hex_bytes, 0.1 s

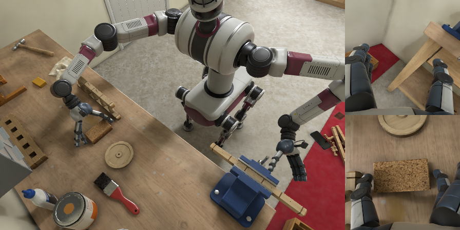R -391 806 468, 46 79 -41, -67 0 -74, 126, tips 0 -75 145, 23 102 129, 0 73 146, -23 102 129. L 439 906 288, -26 20 -94, -91 -37 17, 126, tips 0 76 145, 23 -74 147, 0 -75 147, -23 -74 147. Camera 1629, -5 83 56, 100 6 0

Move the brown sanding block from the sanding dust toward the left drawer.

80080080080080080011F80080E8028008008008007E0803800800800800800800800800800000800800800800800800800800800800800800
